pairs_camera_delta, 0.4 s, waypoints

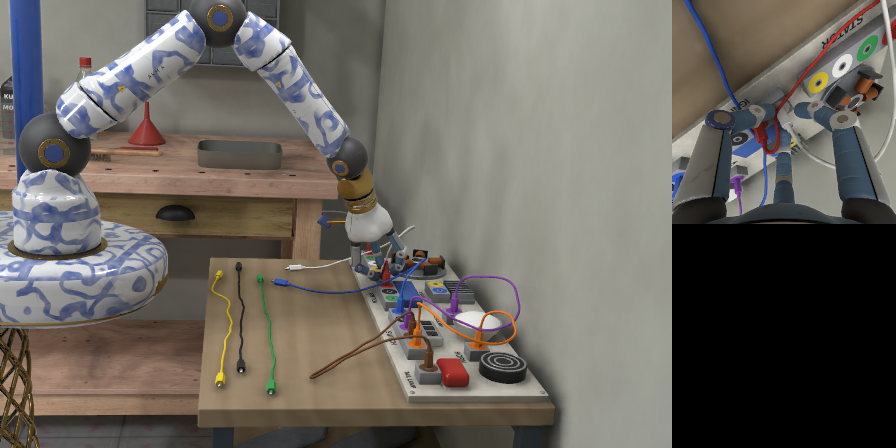R 90 87 1592, 28 81 51, 75 -52 41, 27, tips 0 -20 145, 19 11 147, -19 11 147. Base. Camera 562, 6 -96 -27

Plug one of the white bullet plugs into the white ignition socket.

position x=-1 y=+3 z=+0 rotation rx=+0.0 ry=-0.1 rz=+0.3 grip=-5 thumb thumb_x=+0 thumb_y=+1 thumb_z=+2 index index_x=-4 index_y=-3 index_z=+0 middle middle_x=+4 middle_y=-2 middle_z=-1 | base forward=+0 left=+0 turn_left=+0.0
